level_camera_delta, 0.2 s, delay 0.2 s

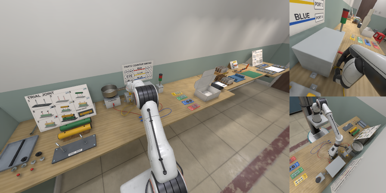R -37 667 862, -15 94 32, 91 0 41, 0, tips 23 52 155, 26 79 157, 9 64 89, -14 61 79, -31 59 72. Base. Camera 707, 0 60 80, 100 0 0

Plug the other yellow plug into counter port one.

R498499502500500500501t504522488i505478486m500500500r500500500l500500501 B500500500
